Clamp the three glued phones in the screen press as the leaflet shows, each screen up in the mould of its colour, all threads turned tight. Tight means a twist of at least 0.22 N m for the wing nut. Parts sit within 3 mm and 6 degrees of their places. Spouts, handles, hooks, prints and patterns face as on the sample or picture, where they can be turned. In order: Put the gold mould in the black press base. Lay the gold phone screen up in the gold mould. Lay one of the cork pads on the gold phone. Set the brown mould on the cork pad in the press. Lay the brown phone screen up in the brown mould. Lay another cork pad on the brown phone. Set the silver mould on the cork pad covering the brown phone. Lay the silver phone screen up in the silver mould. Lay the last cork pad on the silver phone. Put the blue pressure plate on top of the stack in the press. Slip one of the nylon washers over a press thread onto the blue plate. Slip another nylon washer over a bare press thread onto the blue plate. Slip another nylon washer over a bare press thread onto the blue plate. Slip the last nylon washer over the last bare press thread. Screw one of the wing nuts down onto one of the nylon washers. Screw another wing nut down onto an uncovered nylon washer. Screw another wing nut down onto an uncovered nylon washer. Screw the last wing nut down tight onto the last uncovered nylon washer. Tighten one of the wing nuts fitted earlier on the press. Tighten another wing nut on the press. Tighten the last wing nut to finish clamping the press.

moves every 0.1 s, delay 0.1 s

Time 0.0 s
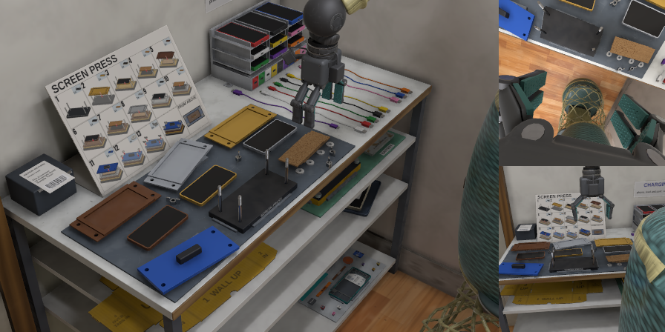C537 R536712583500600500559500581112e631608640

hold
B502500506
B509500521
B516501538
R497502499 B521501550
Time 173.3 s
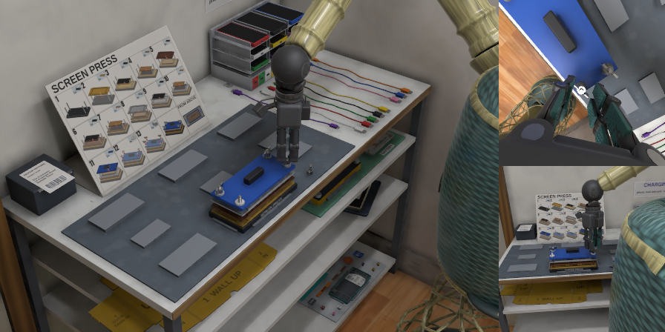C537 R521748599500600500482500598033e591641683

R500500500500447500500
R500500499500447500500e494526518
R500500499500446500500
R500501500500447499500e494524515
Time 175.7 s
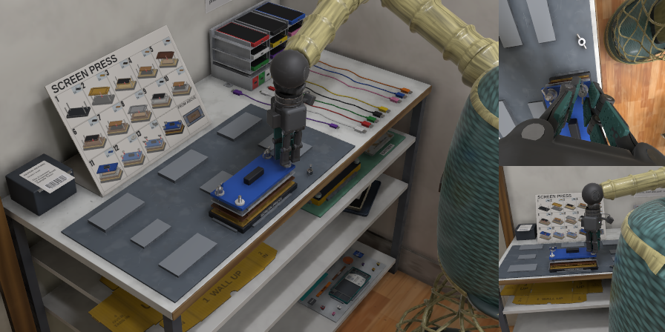C537 R520752600500600500516500401017e583677701

R500500500500551500500e503486495
R500499500500552500500e503484494
R500499500500552500500
R500500500500551500500e503483494
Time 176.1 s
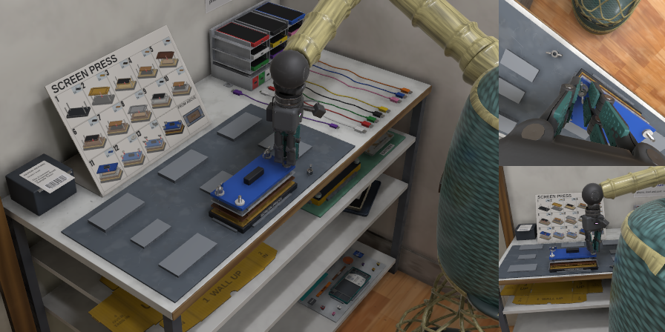C537 R520752600500600499450500414017e584670699

R500500500501551500500
R500500499501550499500e502483492
R500499499500552500500
R500500500500553500500e504482492
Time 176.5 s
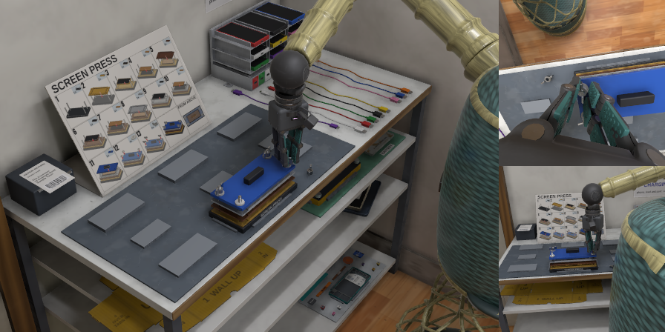C537 R521752600501600500404501474017e586662695

R500499500500553500500
R499500499500553500500e504480489
R500499499501553500500e504480488
R500499500500553500500
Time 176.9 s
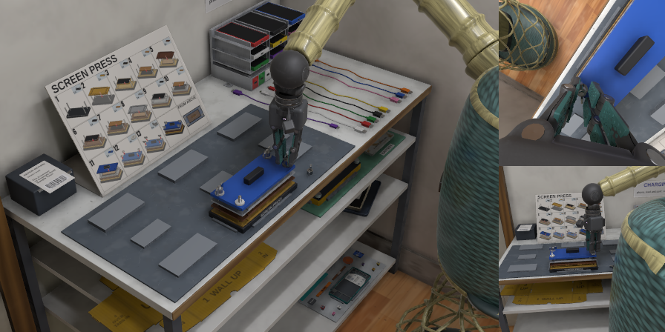C537 R521752599501600500415501552017e587654690

R500500500500553500500e505476486
R500500500501554500500e504477484
R500500500501554500500
R500499500500554500500e506474479
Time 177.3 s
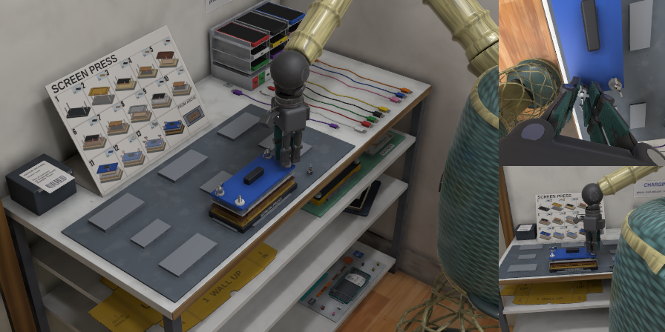C537 R521752599501600500479500598017e590643683

R500499500500555500500e506473478
R500499500500556500500e506472474
R500499500501557500500e507471470
R500499500501557500500e507471467
